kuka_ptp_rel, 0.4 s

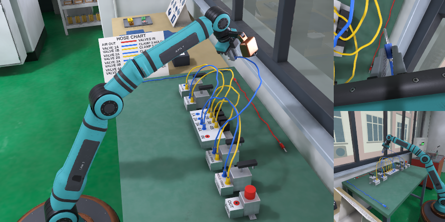R joints -42 25 44 7 83 65, 710 617 347, 26 40 -88, 32 82 47, 13. Base. Camera 939 -778 1001, -31 77 -55, 94 34 -7

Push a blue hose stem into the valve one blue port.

PTP_REL {A1 -6.90, A2 -13.08, A3 22.67, A4 -18.00, A5 -15.48, A6 -5.28}
GRIP(0.4)
